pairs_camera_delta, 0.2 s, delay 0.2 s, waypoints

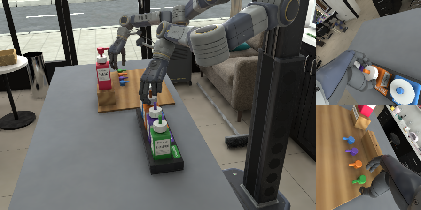R -210 -216 1653, 3 89 46, -53 41 -74, 53, tips 15 13 124, 24 81 125, 6 81 125, -10 40 66, -22 39 59. L -25 -27 1078, 3 88 47, 48 -42 77, 40, tips 15 -19 124, 24 -74 125, 6 -74 125, -10 -40 66, -22 -39 60. Base. Camera 627, -3 -88 -46

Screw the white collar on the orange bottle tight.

R: position x=+0 y=+0 z=-1 rotation rx=+0.0 ry=-0.3 rz=-0.1 grip=+1 thumb thumb_x=+0 thumb_y=+0 thumb_z=+0 index index_x=+0 index_y=+0 index_z=+0 ring ring_x=+0 ring_y=+0 ring_z=-1 little little_x=+1 little_y=+1 little_z=-1 | L: position x=+0 y=+1 z=+0 rotation rx=+0.5 ry=+17.8 rz=+9.3 grip=-4 thumb thumb_x=-1 thumb_y=-2 thumb_z=+0 index index_x=+0 index_y=+4 index_z=+0 middle middle_x=+0 middle_y=+2 middle_z=+0 ring ring_x=+0 ring_y=+0 ring_z=+0 little little_x=+0 little_y=+0 little_z=+0 | base forward=+0 left=+0 turn_left=+0.0
